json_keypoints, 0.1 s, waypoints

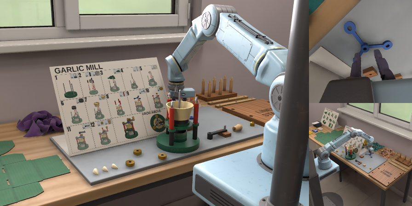R 703 -101 815, 0 0 -100, -36 -93 0, 30. Base. Camera -412 693 1252, 81 -50 -29, -52 -85 1
{"arm": {"points": [703.3, -101.0, 935.2, 711.8, -77.6, 815.2, 693.7, -124.2, 815.2]}, "base": [0.0, 0.0, 0.000]}

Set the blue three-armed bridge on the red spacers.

{"arm": {"points": [703.9, -101.0, 922.2, 713.3, -77.6, 802.2, 695.0, -124.1, 802.1]}, "base": [0.0, -0.5, 0.000]}
